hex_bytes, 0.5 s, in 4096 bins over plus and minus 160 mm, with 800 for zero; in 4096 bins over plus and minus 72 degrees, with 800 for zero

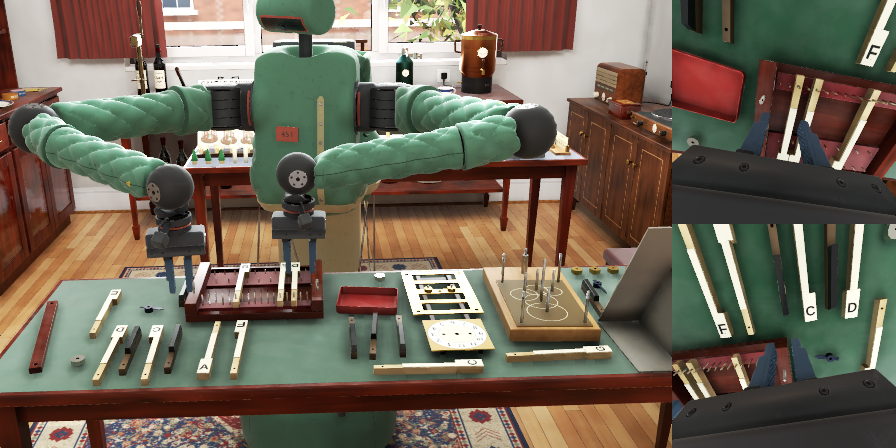R -320 590 1277, 1 100 1, -99 1 -12, 22. L -85 598 1381, 0 100 0, -100 0 2, 40. Base. Camera 1490, 0 34 94, 100 1 0

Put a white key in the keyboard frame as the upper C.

D199EF973800800800CCCCD43897E7801801B4CA2E800800800
